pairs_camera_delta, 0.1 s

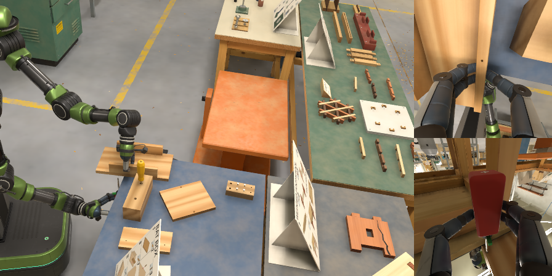R -409 299 1938, 96 -24 17, -28 -59 75, 35, tips 0 -21 140, 12 31 148, -12 31 148. L -337 125 1796, -7 68 73, -7 72 -69, 9, tips 0 11 143, 12 -15 146, -12 -15 146. Base. Camera 2108, 9 -76 -64

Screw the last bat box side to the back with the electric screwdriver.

R: position x=+3 y=-6 z=-3 rotation rx=+0.0 ry=-0.2 rz=+0.1 grip=-15 thumb thumb_x=+0 thumb_y=+30 thumb_z=-16 index index_x=+0 index_y=-32 index_z=-11 middle middle_x=+0 middle_y=-31 middle_z=-11 | L: position x=-2 y=+10 z=+10 rotation rx=+0.1 ry=-0.3 rz=+0.4 grip=-9 thumb thumb_x=+0 thumb_y=-30 thumb_z=-18 index index_x=+0 index_y=+28 index_z=-13 middle middle_x=+0 middle_y=+29 middle_z=-14 | base forward=+0 left=+0 turn_left=+0.0
